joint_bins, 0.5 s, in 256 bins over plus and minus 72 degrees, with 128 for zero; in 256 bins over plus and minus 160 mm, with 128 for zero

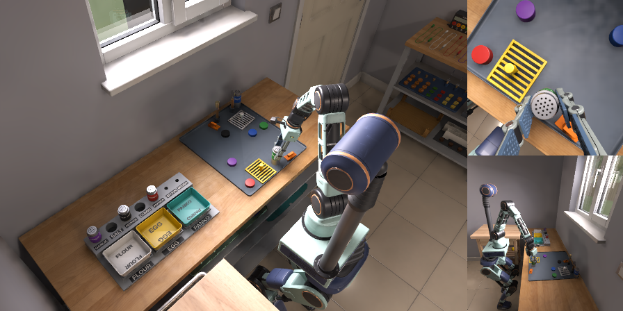R joints 31 23 -9 119 28 41 -108, 397 -212 78, 17 18 -97, 73 -69 0, 41. Torso joints 309. Base. Camera -187 792 1364, 42 -50 -76, -74 -67 4

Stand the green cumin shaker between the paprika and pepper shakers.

127 124 127 127 125 132 131 59 128 128 128 128
